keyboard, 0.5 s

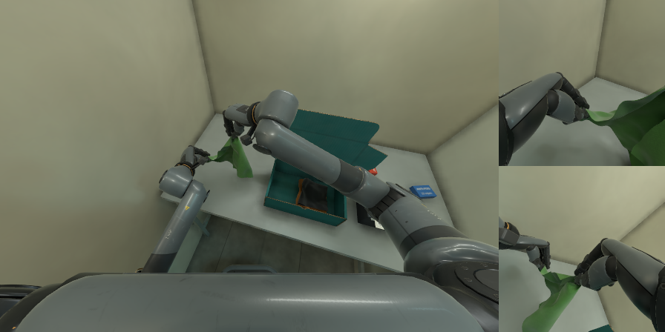R -56 383 410, -20 96 20, -68 -29 68, 0, tips 16 38 124, 24 51 125, 6 50 125, -14 43 56. L -173 526 423, 46 73 50, 60 16 -78, 0, tips 16 -38 124, 24 -51 125, 6 -49 125, -13 -48 121. Base. Head 0 54. Camera 679, 0 81 58, 100 0 0

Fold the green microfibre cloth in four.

-
